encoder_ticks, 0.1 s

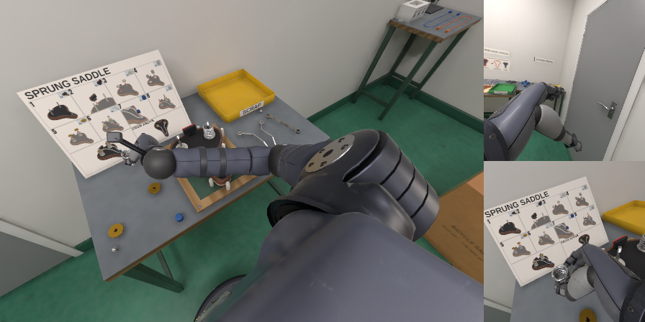R joints 29 31 -48 111 -7 -75 125, 606 -137 922, 62 46 -64, 60 -80 -1, 20, tips 15 22 124, 15 68 125, 6 45 63, -10 42 56, -22 42 51. L joints 29 19 1 142 -23 -99 68, 504 360 1205, 86 7 -50, -17 -89 -42, 96, tips 15 12 123, 21 -106 124, 4 -106 125, -13 -107 122, -28 -104 102. Torso joints 714. Base. Head -50 53. Camera 98 -56 1416, 38 -46 -80, -77 -64 0
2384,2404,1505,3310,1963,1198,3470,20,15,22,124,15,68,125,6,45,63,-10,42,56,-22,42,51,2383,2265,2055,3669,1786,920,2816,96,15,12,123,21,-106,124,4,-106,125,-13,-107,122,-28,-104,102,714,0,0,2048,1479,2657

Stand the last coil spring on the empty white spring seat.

2360,2474,1553,3381,1996,1157,3483,5,16,39,120,17,52,121,6,45,63,-10,42,57,-21,41,51,2384,2265,2056,3668,1786,920,2816,96,15,12,123,21,-106,124,4,-106,125,-13,-107,122,-28,-104,102,714,0,0,2048,1481,2657
